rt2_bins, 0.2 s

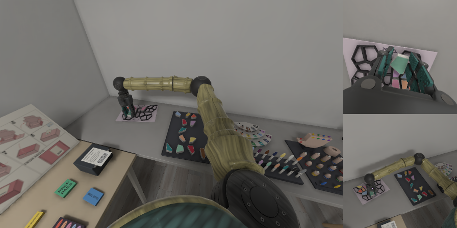R 832 -227 866, -1 -1 -100, 74 67 -1, 41. Base. Head -39 39. Camera 118 -54 1391, 61 -49 -62, -62 -78 0

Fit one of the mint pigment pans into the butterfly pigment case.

0 137 136 123 129 129 129 184 128 128 128 128 128
